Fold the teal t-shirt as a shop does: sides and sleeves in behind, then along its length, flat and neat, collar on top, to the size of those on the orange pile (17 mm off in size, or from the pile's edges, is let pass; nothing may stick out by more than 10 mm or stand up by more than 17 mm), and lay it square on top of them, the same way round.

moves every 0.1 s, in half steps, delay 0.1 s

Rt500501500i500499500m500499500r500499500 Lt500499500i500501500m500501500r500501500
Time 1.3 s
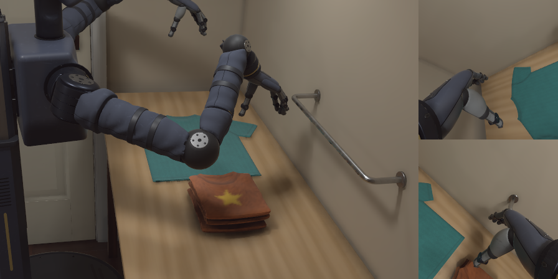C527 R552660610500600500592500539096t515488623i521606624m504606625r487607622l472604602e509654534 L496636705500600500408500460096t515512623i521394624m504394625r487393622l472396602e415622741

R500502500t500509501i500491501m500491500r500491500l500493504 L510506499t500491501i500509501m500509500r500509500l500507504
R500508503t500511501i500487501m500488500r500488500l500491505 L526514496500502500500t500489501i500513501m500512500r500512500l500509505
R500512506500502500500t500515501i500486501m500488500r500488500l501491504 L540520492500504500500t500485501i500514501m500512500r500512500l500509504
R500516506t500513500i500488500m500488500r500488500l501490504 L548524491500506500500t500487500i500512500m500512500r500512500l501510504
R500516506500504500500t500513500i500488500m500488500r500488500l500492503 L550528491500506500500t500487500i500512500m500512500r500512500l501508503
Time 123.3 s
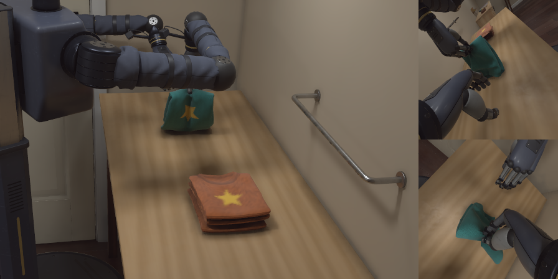C527 R500675674513582444481558580000t514537625i522550626m506550625r487547621l473549610e520633607 L474690720505600492453509588060t515491624i521416625m504416625r488415622l472413609e386646737

R498472507486500496500e491458529
R498472507486500496500e489456528
R500472506486502496500e488458529
R501472504486502496500e487462525 Le500500500
R501474504486502496500e485466523
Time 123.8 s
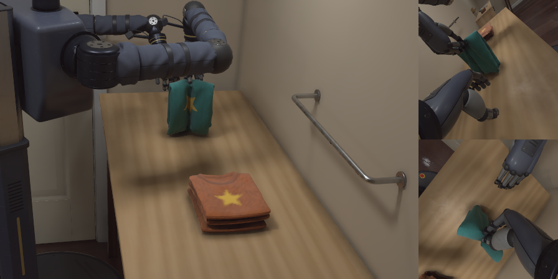C527 R499667676515573433485568571000t514537625i522550626m506550625r487547621l473549610e517623615 L474690720505600492453509588060t515491624i521416625m504416625r488415622l472413609e386646737

R500476503487502498500e485468523
R500478503487502498500e486474520
R501478502490502498500e487474519
R500482500492500497500e489474512
R500484500493500498500e491478508
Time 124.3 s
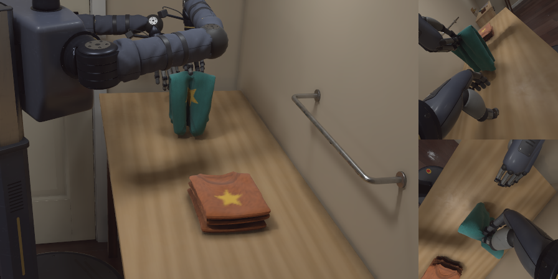C527 R500660676515565425488576563000t514537625i522550626m506550625r487547621l473549610e513615621 L474690720505600492453509588060t515491624i521416625m504416625r488415622l472413609e386646737

hold
hold
hold
hold
hold
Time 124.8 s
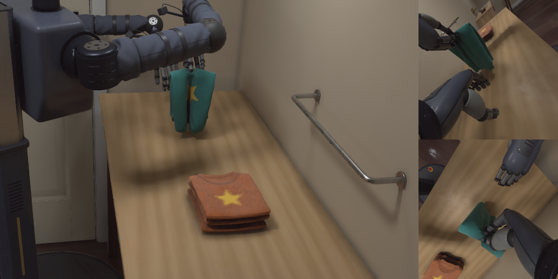C527 R500658676516562423488578561000t514537625i522550626m506550625r487547621l473549610e512612622 L474690720505600492453509588060t515491624i521416625m504416625r488415622l472413609e386646737

hold
hold
hold
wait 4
R506498492497512500500e502488496
R510498484496524501500e505476488
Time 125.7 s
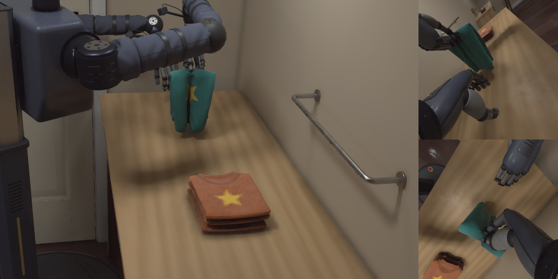C527 R500658676516562423488578561000t514537625i522550626m506550625r487547621l473549610e512612622 L474690720505600492453509588060t515491624i521416625m504416625r488415622l472413609e386646737

R513498481498530501500e510476478
R513498481500530500500e510478475
R513498478500532500500e513484473
R513498478500532500500
R513498478500532500500
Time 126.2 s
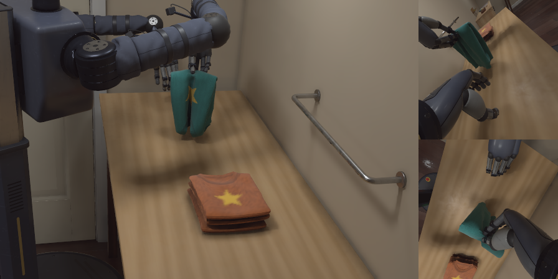C527 R502658672495561421504579561000t514537625i522550625m506550625r487547621l473549610e515607616 L474690720505600492453509588060t515491624i521416625m504416625r488415622l472413609e386646737

R513498478500532500500
R513496475500534500500
R513498475500534500500
R513498475500534500500
R512498474500534500500
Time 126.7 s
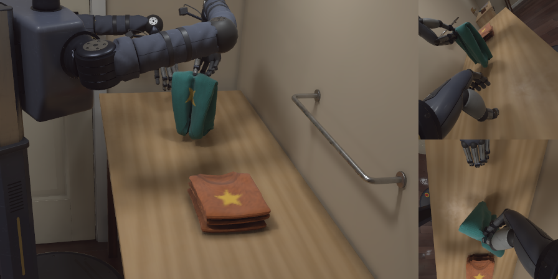C527 R505658666471561426522579557000t514537625i522550625m506550625r487547621l473549610e519607607 L474690720505600492453509588060t515491624i521416625m504416625r488415622l472413609e386646737

R513496473498536501500
R513496473498536501500e512492458
R515498471500536500500e512494456
R514498470499536498500
R512496471500536500500
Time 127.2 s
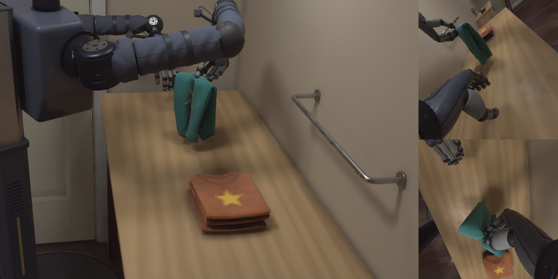C527 R507657660451561438537579548000t514537625i522550625m506550625r487547621l473549610e523607596 L474690720505600492453509588060t515491624i521416625m504416625r488415622l472413609e386646737

R512496471500536500500
R512496468500536500500
R512498468500538500500
R512498468500538500500
R512498468498538501500
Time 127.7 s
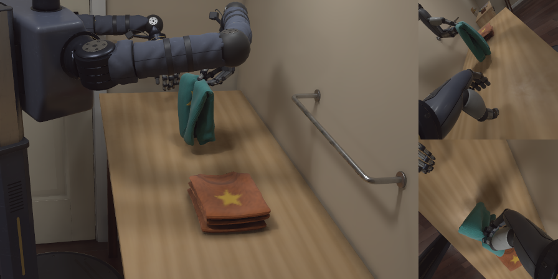C527 R510656652433561458552579533000t513537625i522550625m506550625r487547621l473549610e526608582 L474690720505600492453509588060t515491624i521416625m504416625r488415622l472413609e386646737

R510496468498538501500e500498448
R510496468500538500500e497494444
R510496468500536500500
R508498467500536500500
R508498467499538498500
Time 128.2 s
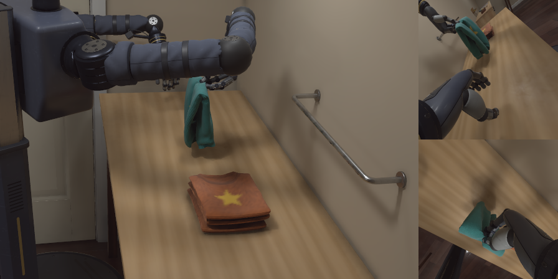C527 R513656644422561487560579511000t513537625i522549625m506550625r487547621l473549610e525608567 L474690720505600492453509588060t515491624i521416625m504416625r488415622l472413609e386646737

R510498468500538500500
R508498469500538500500
R507496468498538501500
R505496466498536501500
R505498469500536500500
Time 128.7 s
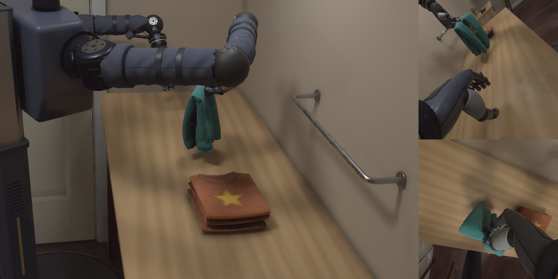C527 R515655637422561515560579489000t513537625i522549625m506550625r487547621l473549610e523609552 L474690720505600492453509588060t515491624i521416625m504416625r488415622l472413609e386646737

R505498469500536500500
R505496469500536500500
R505496469500536500500
R504498470500536500500m499487493
R502498472498534501500
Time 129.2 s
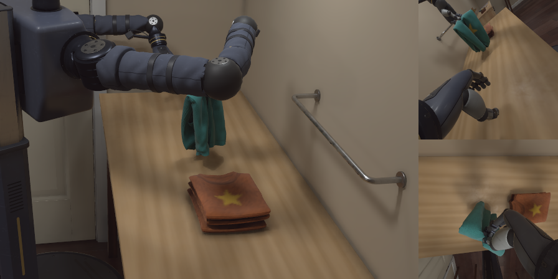C527 R517655630430561538554579471000t513537625i522549625m506550625r487547621l473549610e518612539 L474690720505600492453509588060t515491624i521416625m504416625r488415622l472413609e386646737

R502498472498534501500
R502498472500534500500t509546472
R501498473500534500500
R501498473500534500500
R502498475500532500500
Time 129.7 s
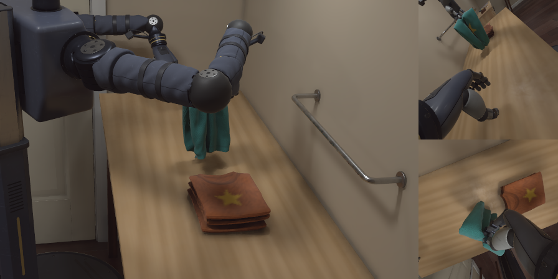C527 R518654622448561560540579454000t512537625i522549625m506551625r487547621l473549610e512616528 L474690720505600492453509588060t515491624i521416625m504416625r488415622l472413609e386646737

R502498475500532500500
R500498476498532501500
R499498477498530501500
R500498479500530500500
R502496480500528500500
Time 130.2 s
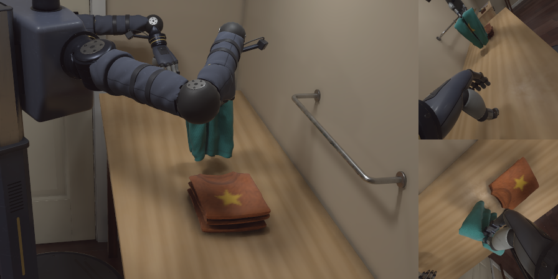C527 R519654616468561572524579444000t512537625i522549625m506551625r487547621l473549610e506619520 L474690720505600492453509588060t515491624i521416625m504416625r488415622l472413609e386646737

R502496480500526500500
R500498487500516500500
R499500496500506500500
hold
hold
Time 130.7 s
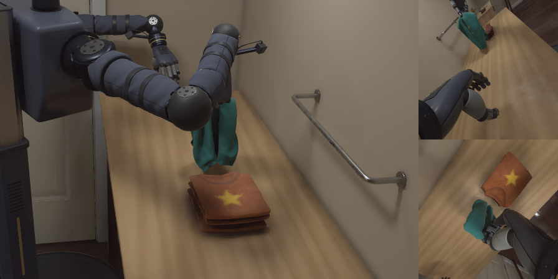C527 R520653612482561577514579441000t512537625i522549625m506551625r487547621l473549610e502621516 L474690720505600492453509588060t515491624i521416625m504416625r488415622l472413609e386646737

hold
hold
hold
hold
hold
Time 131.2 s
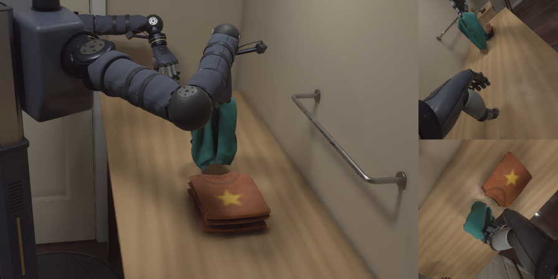C527 R520653613482561577514579441000t512537625i522549625m506551625r487547621l473549610e502621516 L474690720505600492453509588060t515491624i521416625m504416625r488415622l472413609e386646737

hold
hold
hold
hold
hold
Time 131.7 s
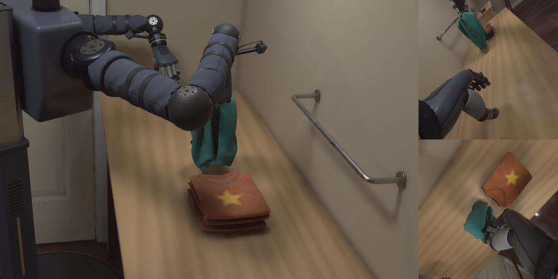C527 R520653613482561577514579441000t512537625i522549625m506551625r487547621l473549610e502621517 L474690720505600492453509588060t515491624i521416625m504416625r488415622l472413609e386646737

hold
hold
hold
hold
hold
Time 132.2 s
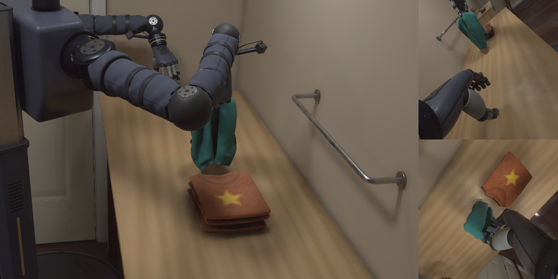C527 R520653613482561577514579441000t512537625i522549625m506551625r487547621l473549610e502621517 L474690720505600492453509588060t515491624i521416625m504416625r488415622l472413609e386646737

hold
hold
hold
hold
hold
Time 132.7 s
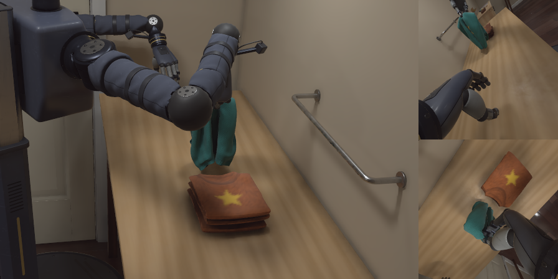C527 R520653613482561577514579441000t512537625i522549625m506551625r487547621l473549610e502621517 L474690720505600492453509588060t515491624i521416625m504416625r488415622l472413609e386646737

hold
hold
hold
hold
hold
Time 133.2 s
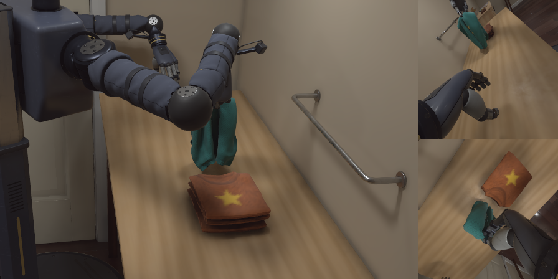C527 R520653613482561577514579441000t512537625i522549625m506551625r487547621l473549610e502621517 L474690720505600492453509588060t515491624i521416625m504416625r488415622l472413609e386646737

hold
hold
hold
hold
hold
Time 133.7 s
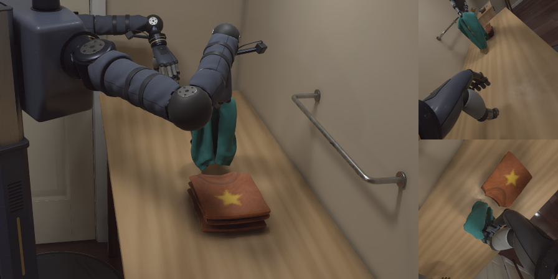C527 R520653613482561577514579441000t512537625i522549625m506551625r487547621l473549610e502621517 L474690720505600492453509588060t515491624i521416625m504416625r488415622l472413609e386646737

hold
L507500489497500500500t500496500i500504500m500503500r500503500l500502500
L513500475t500487500i500512500m500512500r500512500l500511500
L521502466496498498500i500512500r500512500
L523502462495498497500t500489500i500512500m500512500r500512500l500510499
L526500457493498495500t500491500i500511500m500511500r500511500l500510500
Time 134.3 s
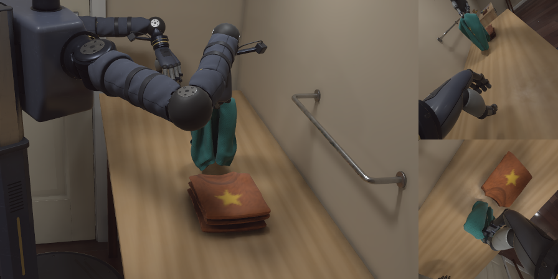C527 R520653613482561577514579441000t512537625i522549625m506551625r487547621l473549610e502621517 L478690715506599490452512587038t515480624i521427625m504426625r488426622l472423610e388648736

L526500454493500495500t500492500i500504500m500505500r500505500l500506500
L529500451490500495500t500498500i500504500m500505500r500505500l500505500
L531502447490498495500t500497500i500502500r500502500l500503500
L533502446493498495500t501495498i500504499e522510489
L531502444493498495500t500498500i500501500e522508489
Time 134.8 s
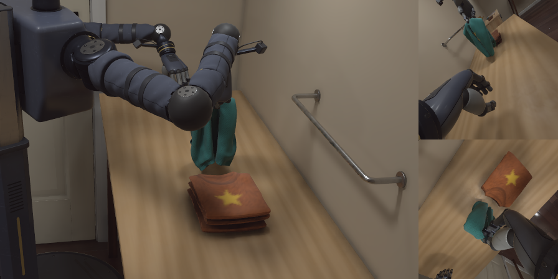C527 R520653613482561577514579441000t512537625i522549625m506551625r487547621l473549610e502621517 L486691701510598482452520585022t515473624i521435625m504435625r488435622l472432609e394652733

L533500446490498495500t501493498i500504499m500502499e525510486
L533502446490498495500t500501501i500499501m500501500
L533502446490498495500t500496499i500502499m500502499
L531502447492498494500t499503501i500498500m500499500
L528502450493498495500i500499500
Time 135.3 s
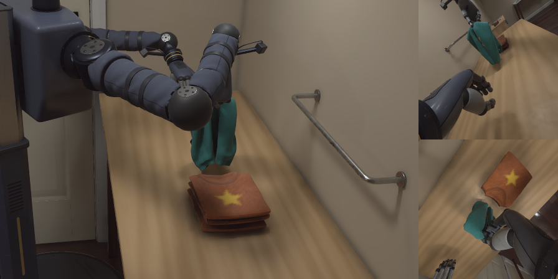C527 R520653613482561577514579441000t512537625i522549625m506551625r487547621l473549610e502621517 L495691686514596475452529583015t515468623i521438625m504437625r488435622l472433609e401655729

L528500452493498495500
L526500457493498495500m500499501
L523500459493500495500
L520500465495500497500
L518500472496498498500
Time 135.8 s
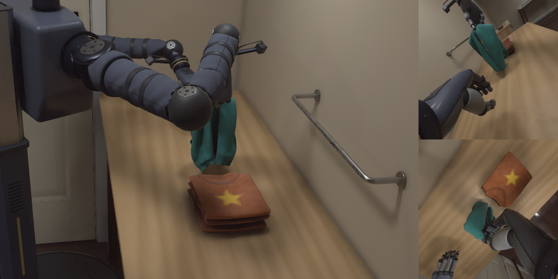C527 R520653613482561577514579441000t512537625i522549625m506551625r487547621l473549610e502621517 L502691674518593469452536580020t515470624i521436625m504435626r488435622l472433609e407659724

L510502484
L503500495499500498500
hold
L498500501
hold
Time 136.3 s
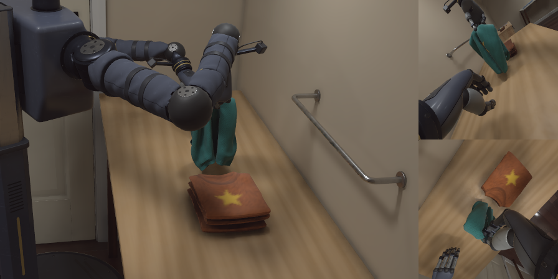C527 R520653613482561577514579441000t512537625i522549625m506551625r487547621l473549610e502621517 L504691671519593468452537579020t515470624i521436625m504435626r488435622l472433609e409660722

hold
R496500511 L493500511
R493502522 L490498522501500502500e489490512
R489504533 L485498531e486490515
R490504538 L483498536501500502500e483492514
R488504542 L481500540504500502500
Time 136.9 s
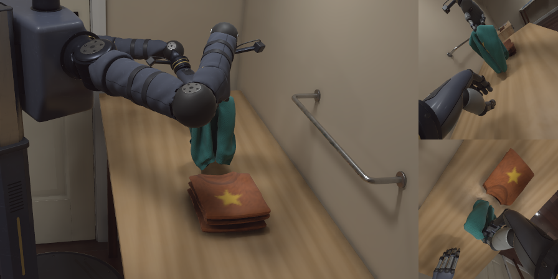C527 R519654617482561577514579441000t512537625i522549625m506551625r487547621l473549610e505619519 L502691675519593469452537580020t515470624i521436625m504435626r488435622l472433609e407659724

R488504544 L483498541
R486504549 L480498544504500502500
R486504551 L477498546
R484504556e530478551 L476498549503500503500
R483504554e527472553 L478498548503500503500
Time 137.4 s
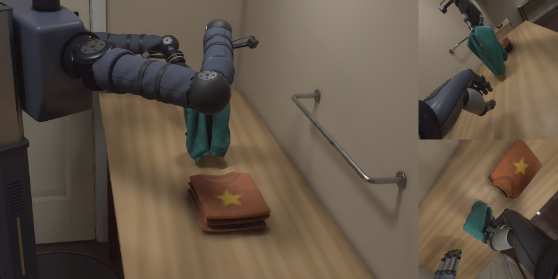C527 R516655629482561577514579441000t512538625i522549625m506551625r487547621l473549610e513615530 L497691687518594471451534581020t515470624i521436625m504435626r488435622l472433609e401657727

R487504546e520470541 L481498540504500502500
R489504536500500500500e510454533 L485498529
R491502529e500430531 L488498523
R492500531e494416536 L488498526501500502500
R488502542e490404553 L483500536504500502500
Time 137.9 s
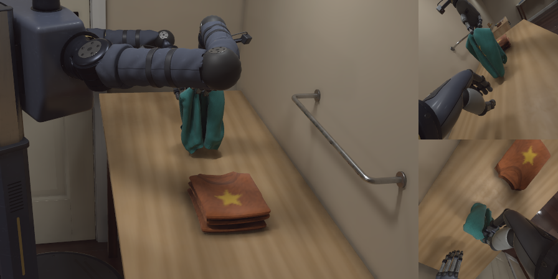C527 R512657641482561577514579440000t512537625i522549625m506551625r487547621l473549610e517604541 L492690696516595473451531581020t515470624i521436625m504435626r488435622l472433609e397656730

R485506553e487400571 L480500544
R486506557e485410581 L478500545503500503500
R486504557e485430581 L480498544
R486504554500502500500e486446578 L481498540504500502500
R485506550e486460573 L483498536
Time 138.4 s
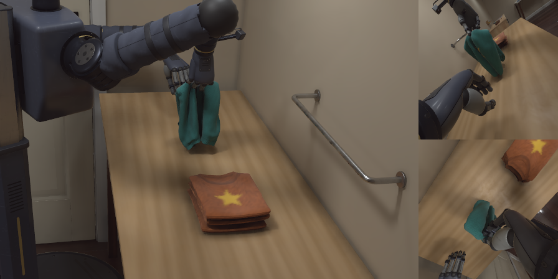C527 R509658655482561577514579440000t512537625i522549625m506551625r487547621l473549610e514580559 L487690707514596476450528582020t515470624i521436625m504435626r488435622l472433609e393653732

R486504549e488470566 L485498531
R485504547e488478560 L487498525501500502500
R488504542e489484552 L492500515
R489504536e491490545
R492502531e492494536
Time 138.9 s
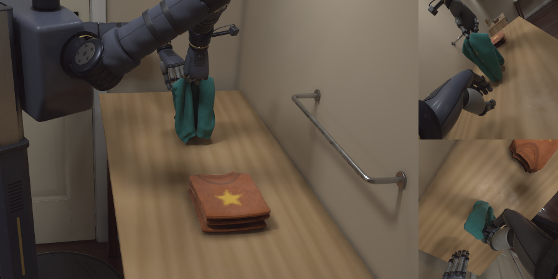C527 R505659668482562577514579440000t512537625i522549625m506551625r487547621l473549610e510572577 L483690715514597478450526582020t515470624i521436625m504435626r488435622l472433609e391652734

R493502522e494496526
R499506498
R506510474503500500500
R510514460504500502500
R509516458504500502500
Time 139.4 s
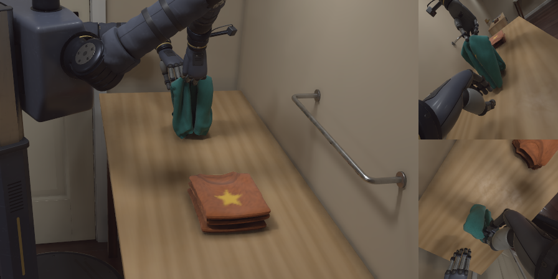C527 R504661670482561577514579440000t512537625i522549625m506551625r487547621l473549610e510571580 L483690715513597478450526582020t515470624i521436625m504435626r488435622l472433609e391652734

R509518461
R507518462503500500500
R508518464e513520457
R510520462503500500500e518532453
R511522461501498502500e518538453
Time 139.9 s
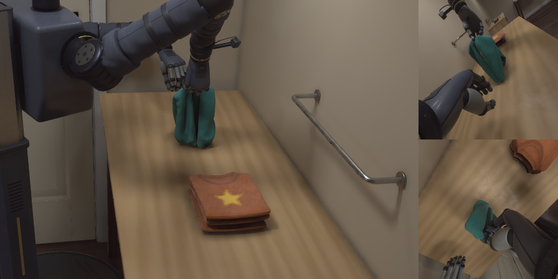C527 R507665660482559579513581443000t512537625i522549625m506551625r487547621l473549610e512575569 L483690715513597478450526582020t515470624i521436625m504435626r488435622l472433609e391652734

R510522462503498503500e515540450
R507522465e512540450
R507524465503502500500e509542452
R508524467503502500500e508544454 L500498500
R508526467503500500500e506544455
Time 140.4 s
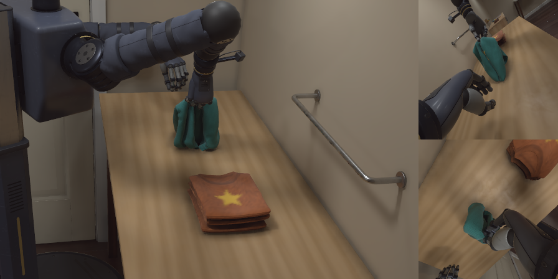C527 R509672650481556580513583445000t512537625i522549625m506551625r487547621l473549610e516586556 L483690715513597478450526582020t515470624i521436625m504435626r488435622l472433609e391652734

R507528468503500500500i496474486e505542456
R505530469e503544461
R504530470503502500500e500548460
R505528472t510547472e497546460
R503516482e498532476
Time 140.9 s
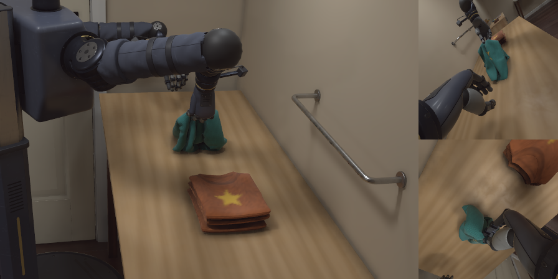C527 R511679642481554582512584447000t511537625i521548625m505551625r487547621l473549610e517598544 L483690715513597478450526582020t515470624i521436625m504435626r488435622l472433609e391652734

R500506494e499510490
hold
hold
R500498500
hold
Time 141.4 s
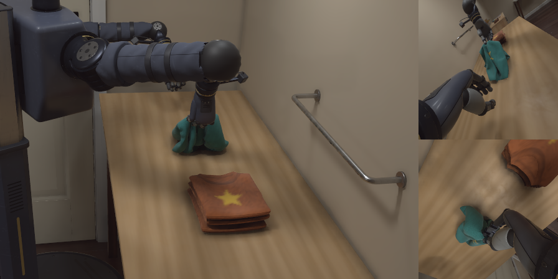C527 R511681639481554582512584448000t511537625i522548625m505551625r487547621l473549610e517602541 L483690715513597478450526582020t515470624i521436625m504435626r488435622l472433609e391652734

hold
hold
hold
R502504487503498500500e493518477
R508506475e488538458
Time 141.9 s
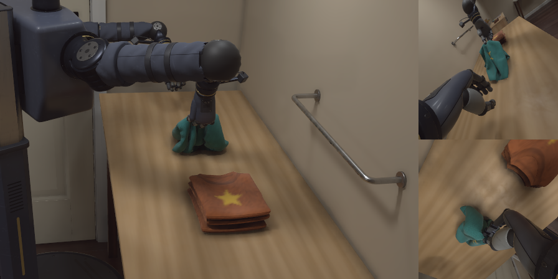C527 R512681639481554582512584448000t511537625i521548625m505551625r487547621l473549610e517602541 L483690715513597478450526582020t515470624i521436625m504435626r488435622l472433609e391652734

R508508467498498501500e486544456
R507508468497500500500e486538462
R506510471496500498500e487532472
R506514474496500498500e487530472
R506518474494500500500e489528478
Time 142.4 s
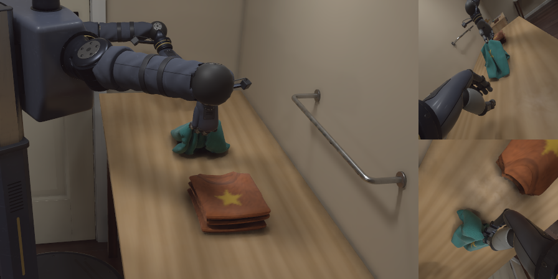C527 R514684631480555581513584447000t511537625i521548625m505551625r487547621l473549610e513612531 L483690715513597478450526582020t515470624i521436625m504435626r488435622l472433609e391652734

R506522474494500500500e490526482
R506524474496500498500e490522485
R505522478496500498500e491518487
R502514487
hold
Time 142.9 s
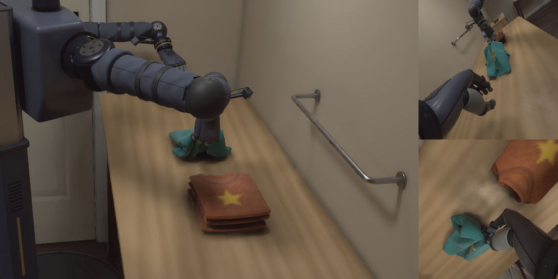C527 R515690624481558579514581443000t511537625i522548625m505551625r487547621l473549610e510618526 L483690715513597478450526582020t515470624i521436625m504435626r488435622l472433609e391652734

hold
hold
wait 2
R501502489493502498500
R503506479487502498500e500508497
R505508475486502496500e498510494
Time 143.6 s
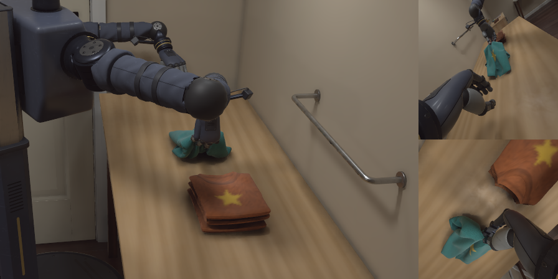C527 R516691623482561577514579440000t511537625i522548625m505551626r487547621l473549610e510618526 L483690715513597478450526582020t515470624i521436625m504435626r488435622l472433609e391652734

R506510474486502496500e497506497
R506510476487500498500e500504500
R505512478486500499500e503504500
R506516479486500496500
R506518482486500496500
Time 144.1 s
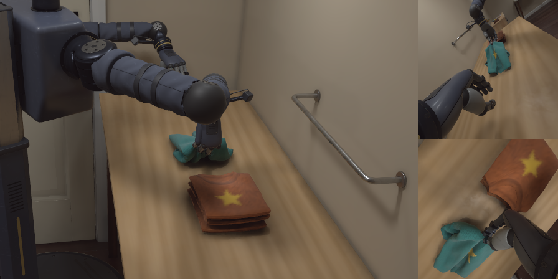C527 R517694616484571569516571431000t511537625i522548625m506551626r487547621l473549610e510620525 L483690715513597478450526582020t515470624i521436625m504435626r488435622l472433609e391652734

R503520485483500496500
R502520487482500497500m500486492
R502520490480500496500
R502520493483500496500
R500512497490500498500t511547472
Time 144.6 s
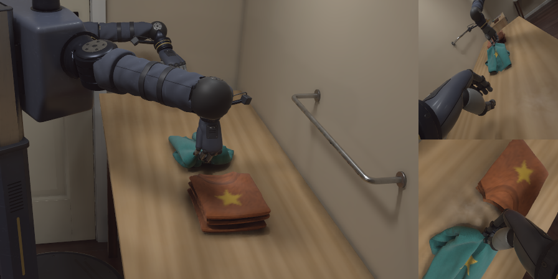C527 R518700612487581557519558421000t510538624i521548625m502551625r487547621l473549610e513620530 L483690715513597478450526582020t515470624i521436625m504435626r488435622l472433609e391652734

R500504497
hold
R499500498
hold
hold
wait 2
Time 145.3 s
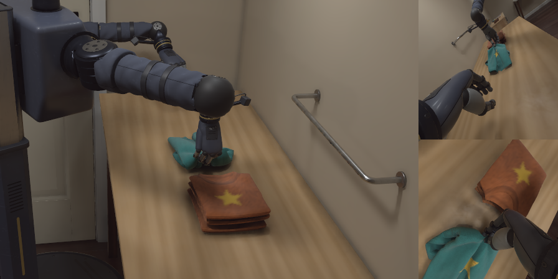C527 R518701611487583554519556419000t509539624i521548625m502552626r487547621l473549610e515619532 L483690715513597478450526582020t515470624i521436625m504435626r488435622l472433609e391652734

Rt511544475i496477487m503486493r500501500l499501500
Rt509529486i498489494m503495496r500507501l498507501
Rt506502497i499509500m501509499r500514501l497516501
Rt505486500i500519501m498513499r500517500l500521500
Rt507483501i501520501m499515500r501512500l501515499
Rt504482501i501518499m500512500r500510500
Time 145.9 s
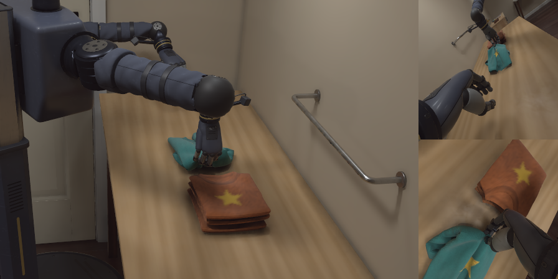C527 R518701611487583554519556419004t512539623i520556625m504559625r487559622l470563611e515619532 L483690715513597478450526582020t515470624i521436625m504435626r488435622l472433609e391652734

Rt501493500i500507499m500505500r500506500l501503499
Rt500499500i500501500
Ri500498501
Rm500499500l500501500
Rt499501500
